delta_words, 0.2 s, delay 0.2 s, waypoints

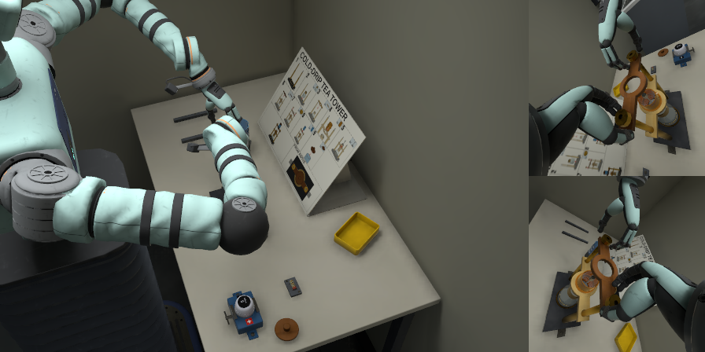R -74 959 900, -1 100 1, 30 0 95, 39, tips 12 13 104, 18 64 105, 3 65 105. L -119 960 1035, -1 100 0, -89 -1 46, 38, tips 13 -14 105, 18 -65 105, 3 -64 106. Base. Camera 2012, -1 75 67, 100 1 0

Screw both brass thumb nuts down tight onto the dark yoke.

R right 7 near 11 tipaway 0 open 1t500500500i500499500m500500500 L left 2 up 3 near 4 ccw 1 open 1t501500500i500500500m500500500 B500500500
